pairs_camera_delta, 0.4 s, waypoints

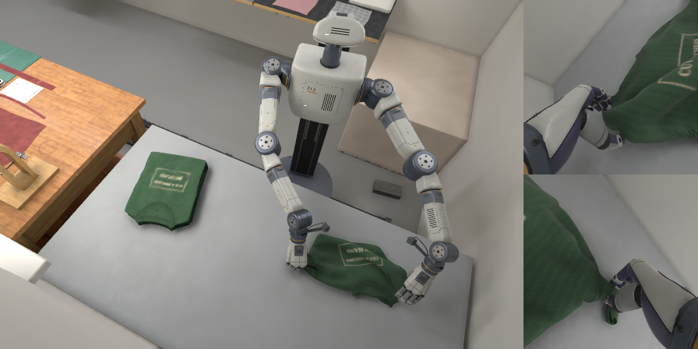R 147 361 1303, -4 54 84, 0 84 -54, 2, tips 14 35 125, 21 51 126, 3 52 126, -13 47 122, -28 49 109. L 542 431 1237, -3 54 84, 64 -63 43, 65, tips 15 -7 124, 21 -87 125, 4 -87 125, -12 -87 122, -28 -89 109. Base. Camera 1299, 4 -54 -84

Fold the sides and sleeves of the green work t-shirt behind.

R: position x=-1 y=+1 z=+2 rotation rx=-0.4 ry=+0.0 rz=-0.1 grip=-2 thumb thumb_x=+6 thumb_y=+44 thumb_z=-24 index index_x=-3 index_y=-25 index_z=-13 middle middle_x=+2 middle_y=-13 middle_z=-7 ring ring_x=+0 ring_y=-1 ring_z=+0 little little_x=+0 little_y=+0 little_z=+0 | L: position x=+1 y=+0 z=-1 rotation rx=+0.1 ry=+0.0 rz=+0.0 grip=-1 thumb thumb_x=+0 thumb_y=+0 thumb_z=+0 index index_x=+0 index_y=+1 index_z=+0 middle middle_x=+0 middle_y=-1 middle_z=-1 ring ring_x=+0 ring_y=+0 ring_z=+0 little little_x=+0 little_y=+0 little_z=+0 | base forward=+0 left=+0 turn_left=+0.0
